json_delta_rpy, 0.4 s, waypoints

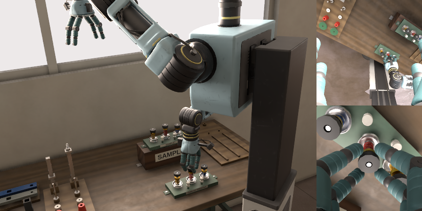R 213 -36 88, 1 0 -100, -20 98 0, 12, tips 18 -14 131, 19 14 131, -19 15 131, -19 -14 131. L 559 116 606, 0 0 -100, 0 -100 0, 112, tips 19 66 131, 19 -66 131, -19 -66 131, -19 66 131. Base. Camera -323 847 777, 57 -73 -37, -80 -59 -5

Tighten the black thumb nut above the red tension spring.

{"right": {"position": {"x": 0.2, "y": -0.3, "z": 0.2}, "rotation": {"roll": -0.1, "pitch": 0.3, "yaw": 61.4}, "thumb": {"thumb_x": 0.3, "thumb_y": -0.7, "thumb_z": -0.6}, "index": {"index_x": 0.0, "index_y": 0.7, "index_z": -0.1}, "middle": {"middle_x": 0.0, "middle_y": 0.4, "middle_z": -0.2}, "ring": {"ring_x": 0.0, "ring_y": -0.2, "ring_z": 0.0}}, "left": {"position": {"x": -0.2, "y": 0.1, "z": 0.0}}, "base": {"forward": 0.1, "left": 0.0, "turn_left": 0.0}}
